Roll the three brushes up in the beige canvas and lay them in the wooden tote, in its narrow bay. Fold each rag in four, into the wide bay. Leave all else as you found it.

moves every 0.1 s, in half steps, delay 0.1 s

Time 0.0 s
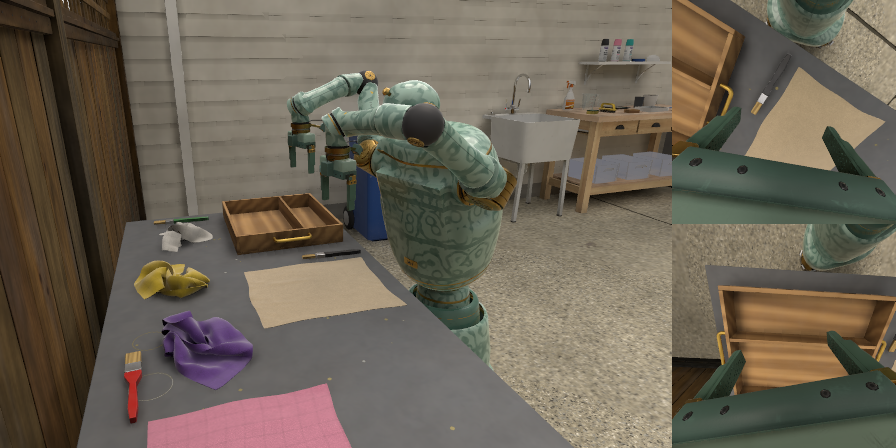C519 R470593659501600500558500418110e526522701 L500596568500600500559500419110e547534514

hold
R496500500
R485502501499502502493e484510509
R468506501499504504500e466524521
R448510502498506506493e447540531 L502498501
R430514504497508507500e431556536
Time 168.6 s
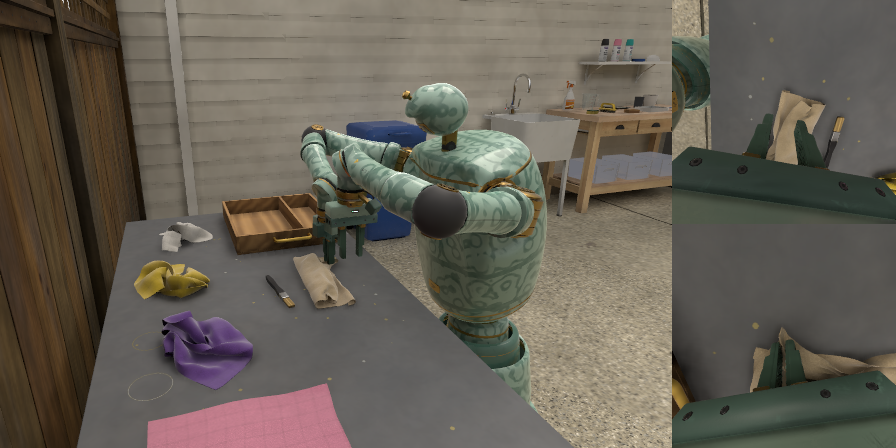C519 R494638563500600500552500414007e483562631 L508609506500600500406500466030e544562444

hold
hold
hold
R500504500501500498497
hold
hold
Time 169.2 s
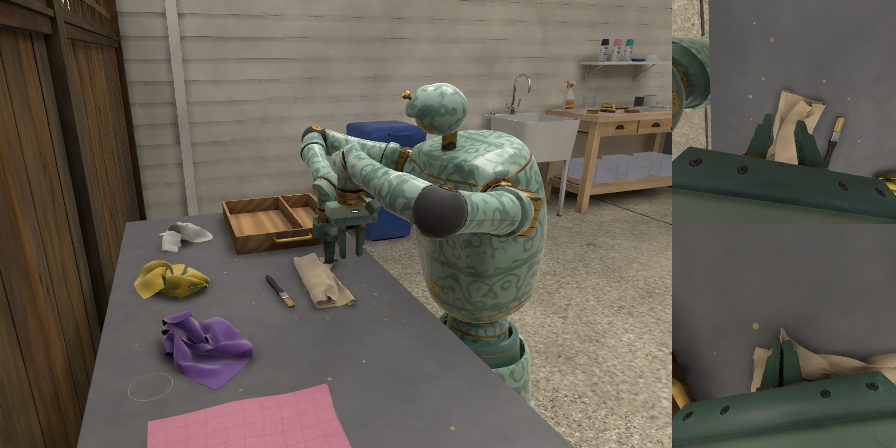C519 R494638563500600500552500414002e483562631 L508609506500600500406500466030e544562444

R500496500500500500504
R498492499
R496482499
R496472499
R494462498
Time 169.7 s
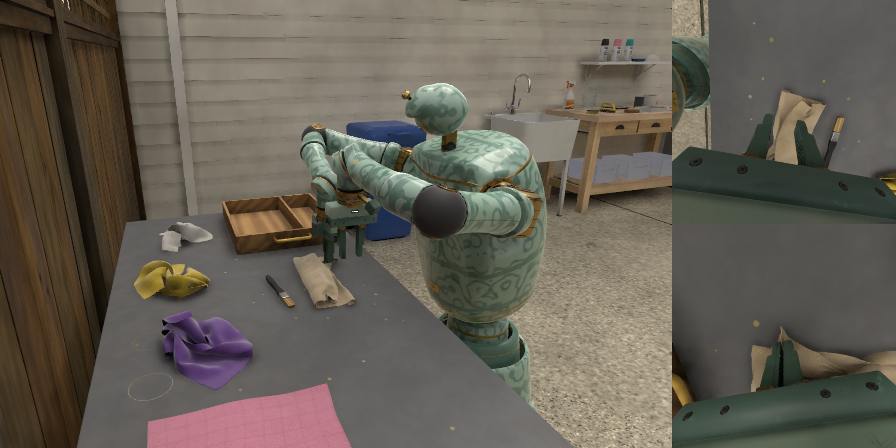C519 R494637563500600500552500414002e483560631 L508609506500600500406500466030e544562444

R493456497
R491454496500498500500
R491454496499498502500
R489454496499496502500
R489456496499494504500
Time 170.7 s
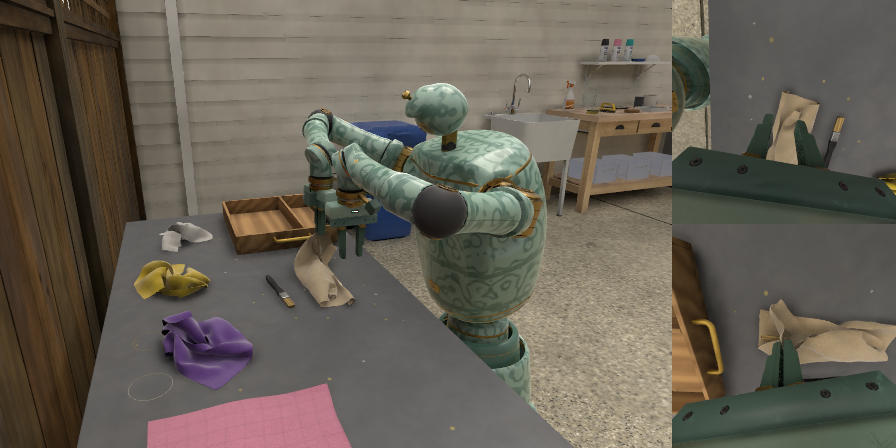C519 R487613560495600499559502419002e488548633 L508609506500600500406500466030e544562444

R483456494499490508500
R484456492500488506500
R484458492500488506500
R485460494500490506500
R487466495498492506500
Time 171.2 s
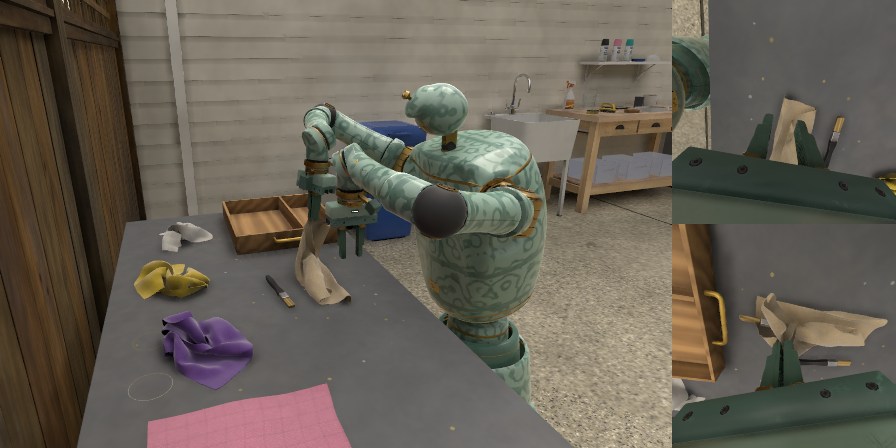C519 R483603558490599497566504425002e489544633 L508609506500600500406500466030e544562444

R491474496498494506500
R494484498499496504500
hold
hold
R502498501
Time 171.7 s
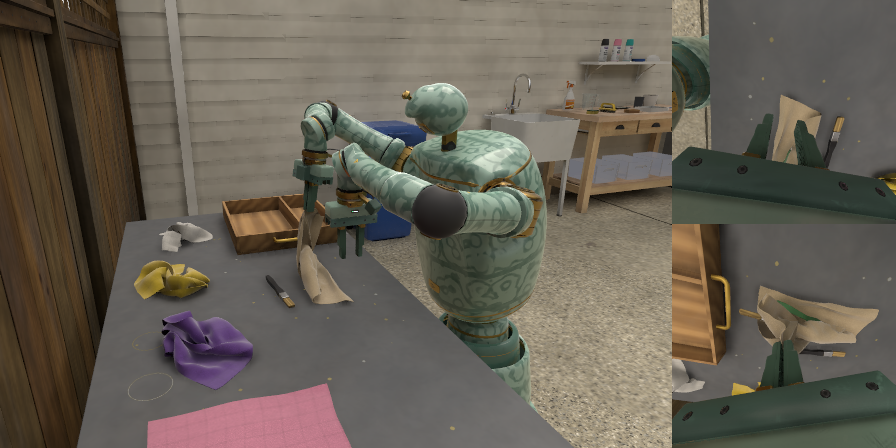C519 R481598558487599495569506428002e490542633 L508609506500600500406500466030e544562444

hold
hold
hold
hold
hold
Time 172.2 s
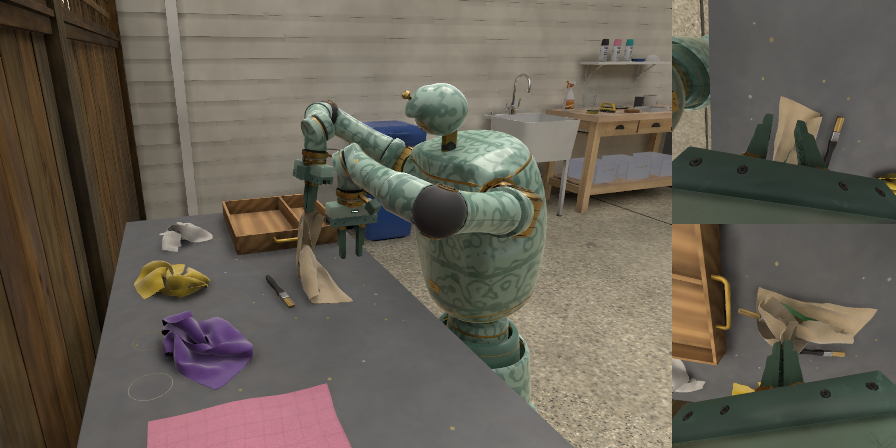C519 R481598558487599495569506428002e490542633 L508609506500600500406500466030e544562444

hold
R500500500
R499504497500498500500
R500508496503496499500
R500510496
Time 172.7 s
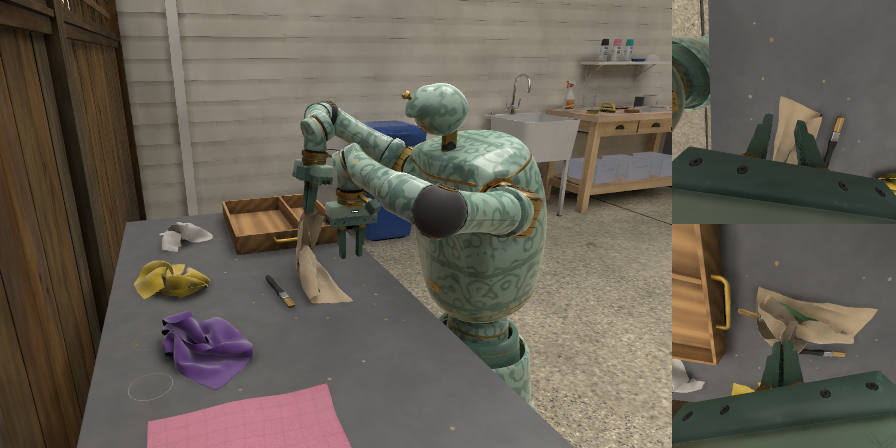C519 R481598557487599495570505429002e490543633 L508609506500600500406500466030e544562444

R498510495500496500500
R497508497
R497508497500496500500
R499510497
R500510496501496498500
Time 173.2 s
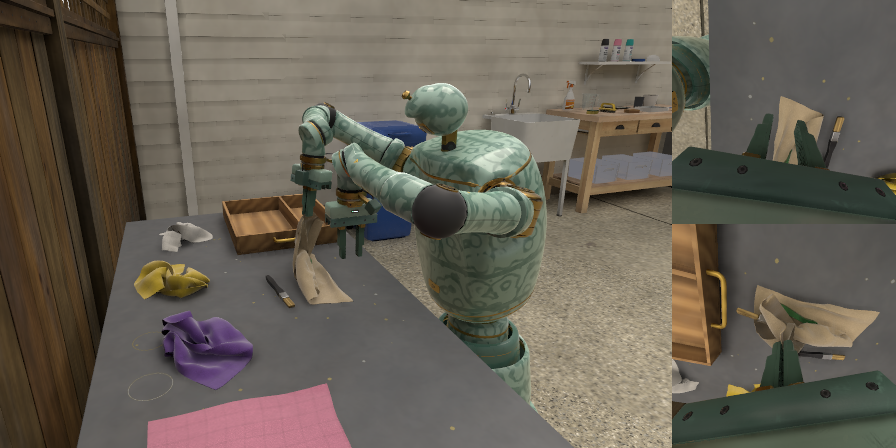C519 R480601556488599495572506431002e489544631 L508609506500600500406500466030e544562444

R497510497
R497508497501496498500
R499508497
R500508496502498501500
R498510495502496501500
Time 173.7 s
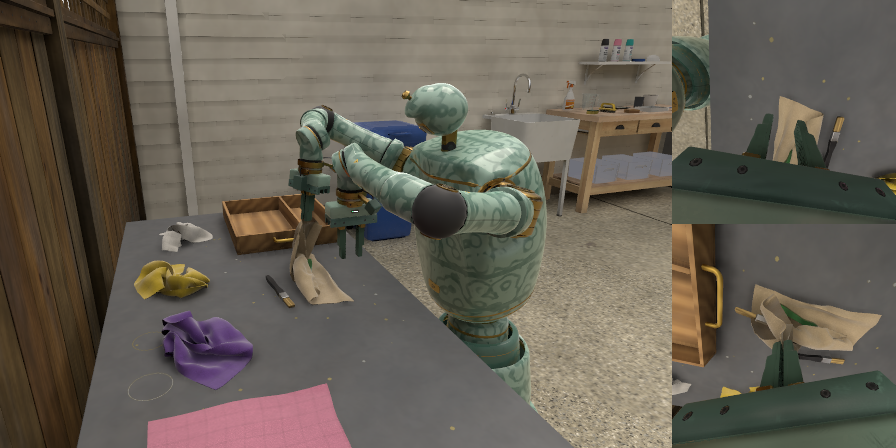C519 R479604555490599496574505433002e488546630 L508609506500600500406500466030e544562444

R498510495
R499510497501496498500
R499508497
R498508495500496500500
R498510495500496500500
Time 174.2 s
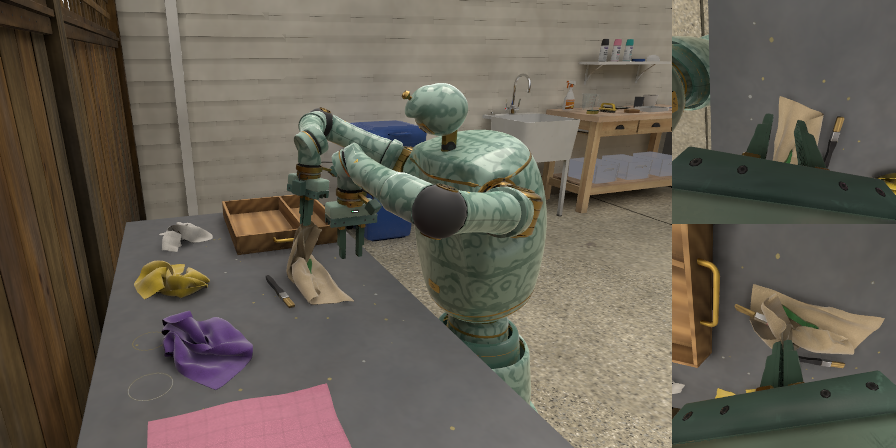C519 R478607554490599497576505435002e486548628 L508609506500600500406500466030e544562444

R497510497
R499510497501498498500
R500508496501496498500
R500508496
R497510497500496500500
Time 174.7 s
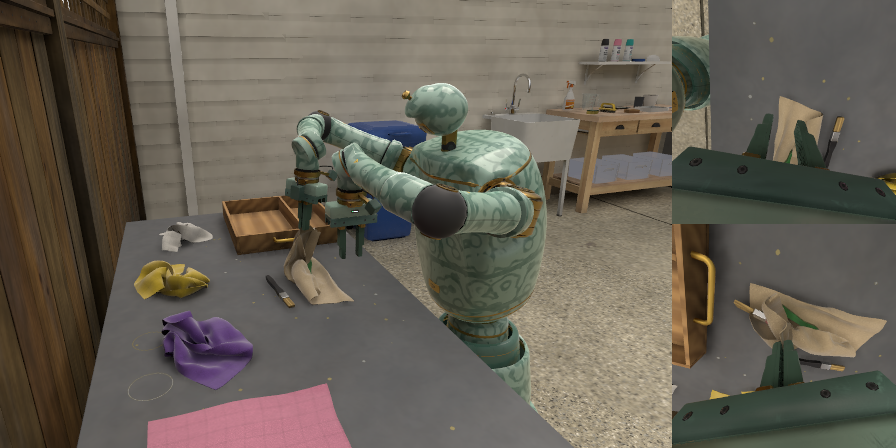C519 R478609553492600497578505437002e485550627 L508609506500600500406500466030e544562444

R497510497
R498510495501496498500
R500508496
R499510497500496500500
R499510497500496500500
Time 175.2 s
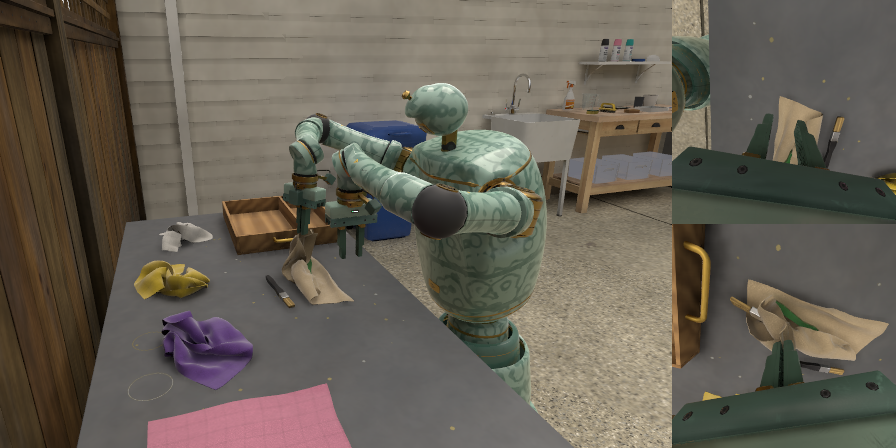C519 R477612551493600497580504440002e484553625 L508609506500600500406500466030e544562444

R499510497
R497508497503498499500
R497510497503496499500
R499510497
R499510497500496500500
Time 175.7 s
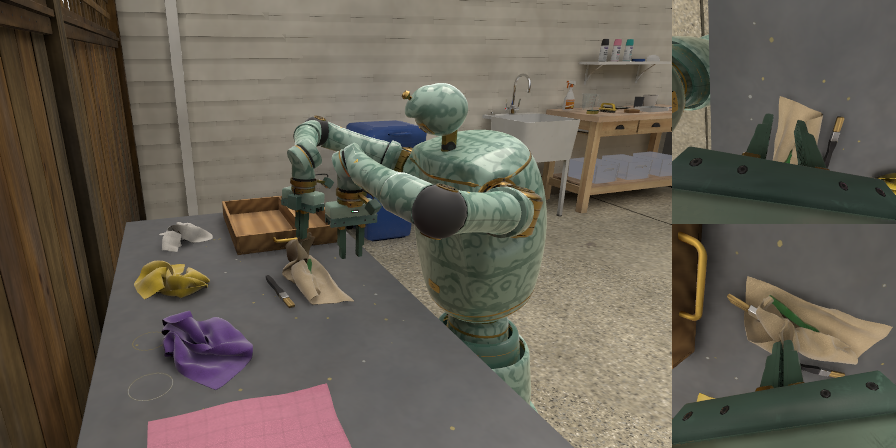C519 R476615551494600498581504442002e483554624 L508609506500600500406500466030e544562444

R499510497500496500500
R499510497501496498500
R499510497
R499510497501496498500
R499510497
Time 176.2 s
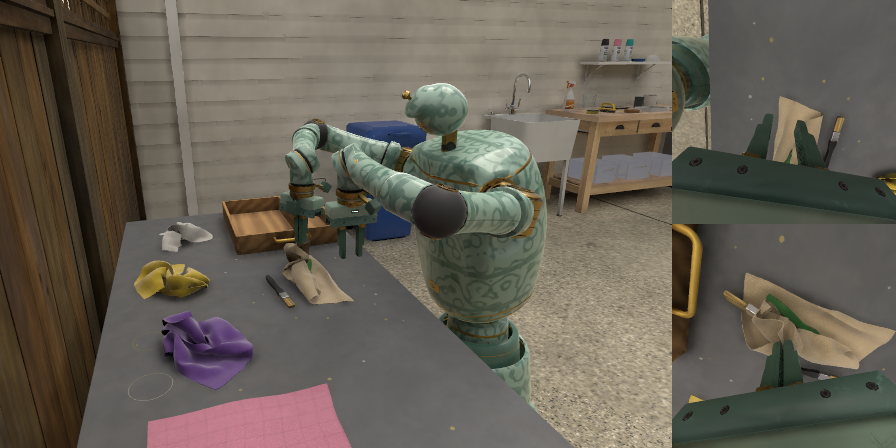C519 R475618550495600499583504445002e482556623 L508609506500600500406500466030e544562444

R499510497500496500500
R499510497500496500500
R499510497
R499510497501496498500
R499510497
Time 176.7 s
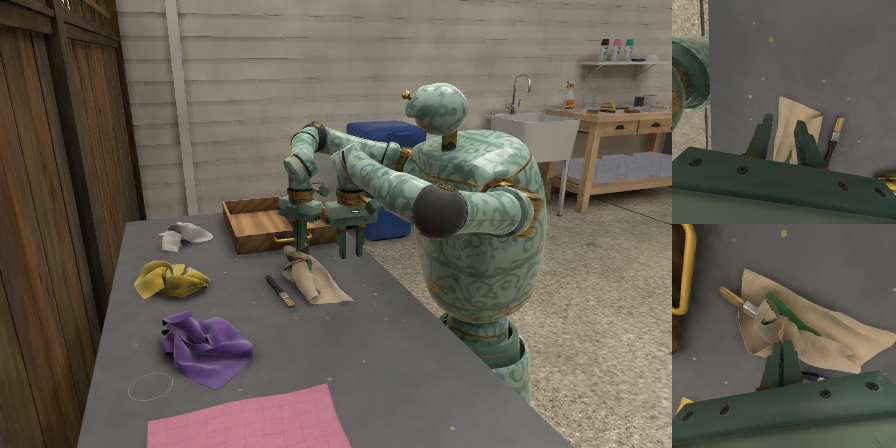C519 R475621549496600499585503447002e482559621 L508609506500600500406500466030e544562444

R499508497501496498500
R498510499
R498510499500496500500
R499510497500496500500
R499510497501496498500
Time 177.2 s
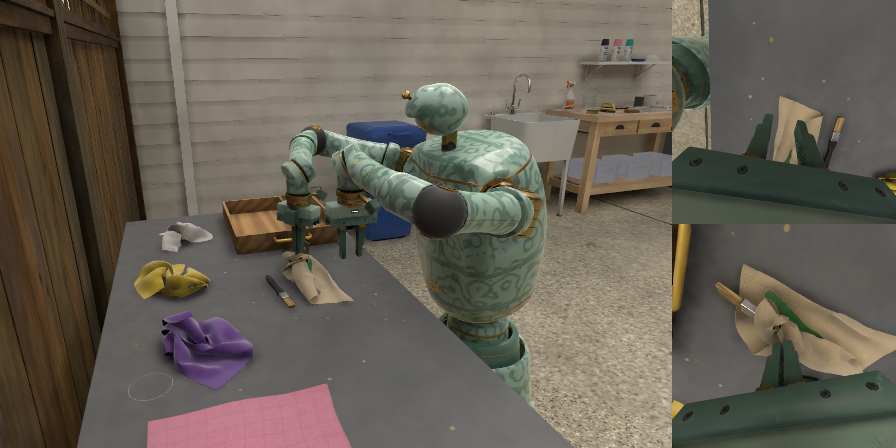C519 R474624549497600499587502450002e481561621 L508609506500600500406500466030e544562444

R499510497
R499510497500496500500
R499510497500496500500
R499510497501496498500
R499510497
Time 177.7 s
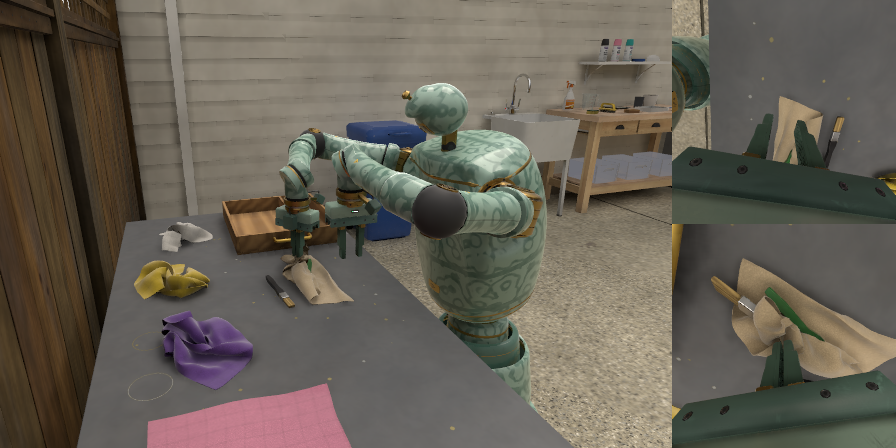C519 R473627548498600500588502453002e480563620 L508609506500600500406500466030e544562444

R499510497501496498500
R501510498
R501510498500496500500
R498510499500496500500
R498508499
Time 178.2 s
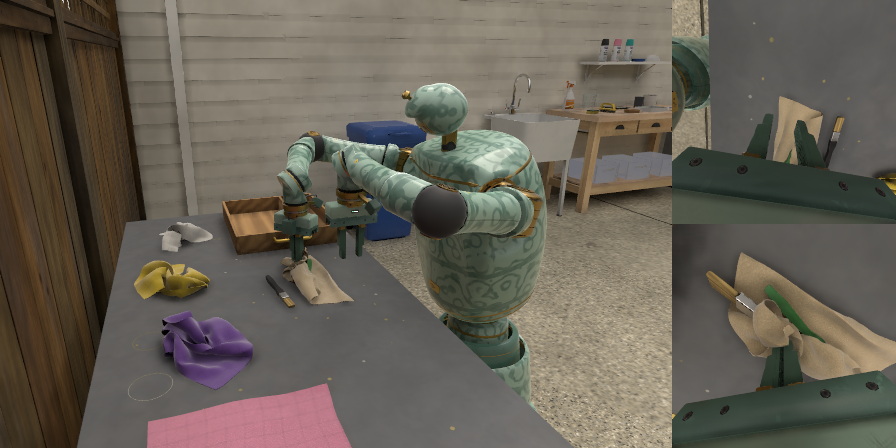C519 R473629547499600500590501455002e480565618 L508609506500600500406500466030e544562444

hold
hold
hold
R500502500500500500528
hold
hold
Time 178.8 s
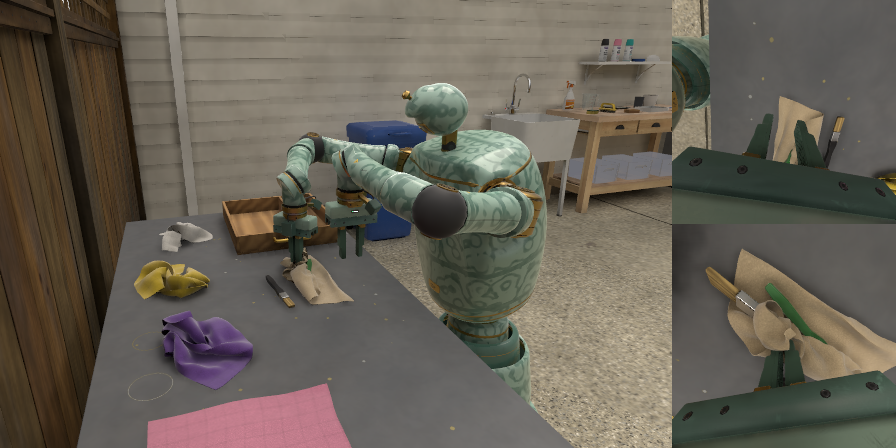C519 R472630547500600500590500457020e480566618 L508609506500600500406500466030e544562444

hold
hold
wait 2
R503494503500498500500
R504488506500496500500
R507476511500492500500
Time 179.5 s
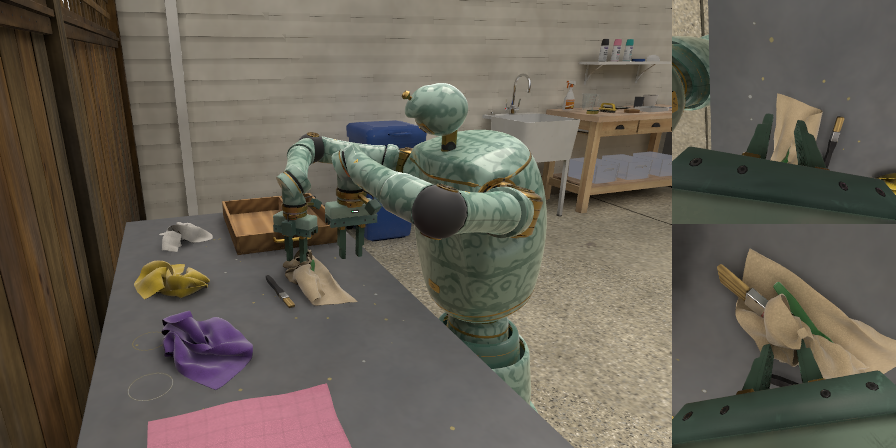C519 R473630547500600500591500458030e480566618 L508609506500600500406500466030e544562444

R509466516500490500497
R514462525500488500500
R518466532500486500500 L502500501
R523472541500486500500
R525480548500486500500
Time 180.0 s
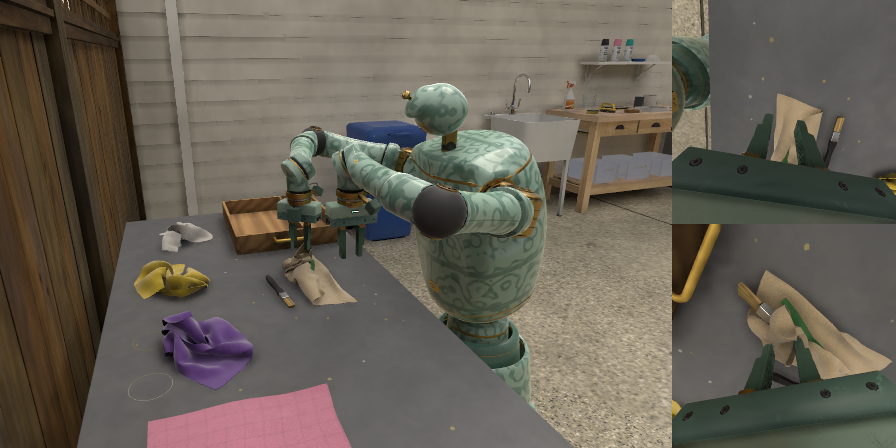C519 R476622553500600500595500467027e481562624 L508609506500600500406500466030e544562444

R526484550500486500500
R526486550501486498500
R524486545501488498500
R522488538501490498500
R515492527500492500500
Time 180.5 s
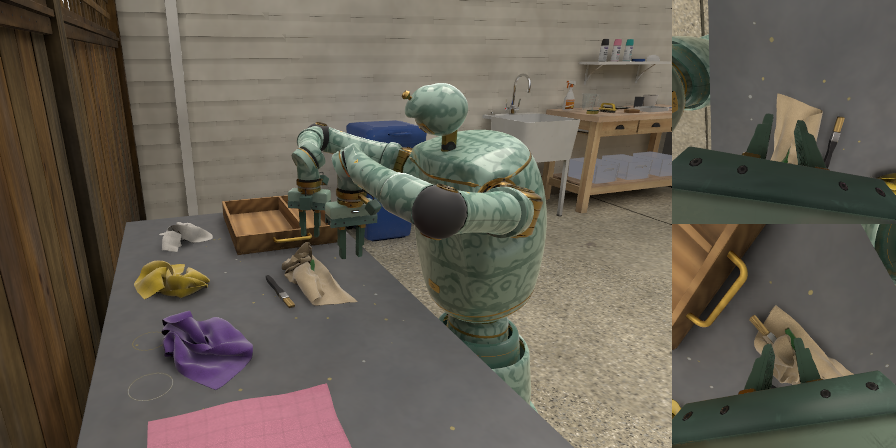C519 R482618566500600499598500479027e485560637 L508610506500600500406500466030e544562444

R510494519
R505496510
hold
hold
hold
R502500501500502500500 L502500501500496500500
